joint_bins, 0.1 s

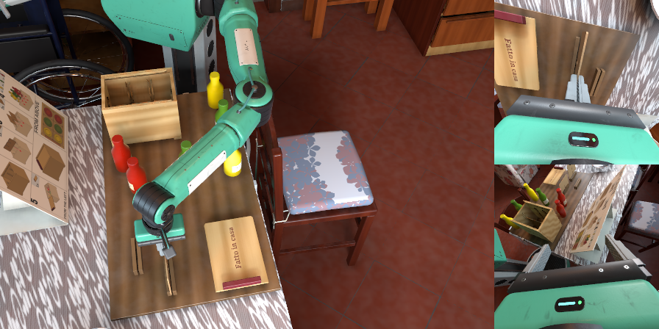R joints 26 64 20 125 -66 94 -13, 427 -342 378, 35 68 -64, 88 -48 -2, 110. L joints 86 31 -85 50 -95 90 50, 787 335 133, 1 0 -100, 51 -86 1, 2. Torso joints 566. Base. Camera 1305 710 1281, -58 -19 -79, -33 94 2

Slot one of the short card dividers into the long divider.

127 127 129 128 127 128 128 255 132 133 129 144 128 128 139 0 129 128 128 128
